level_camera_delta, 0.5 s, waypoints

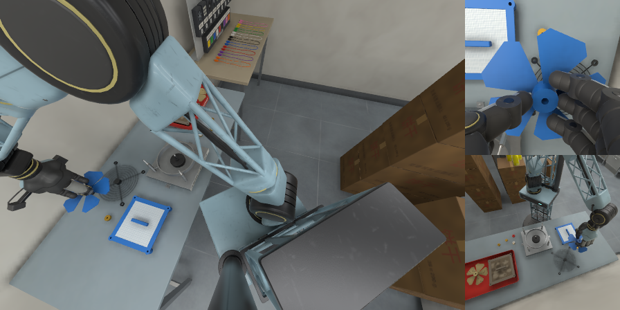R -564 566 174, -6 100 1, -95 -6 31, 28, tips 0 -24 175, 30 16 176, 0 28 179, -30 17 176. Camera 804, 0 87 49, 100 0 0

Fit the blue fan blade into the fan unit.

R615500595499501497486t500508497i500501500m500485496r500500500
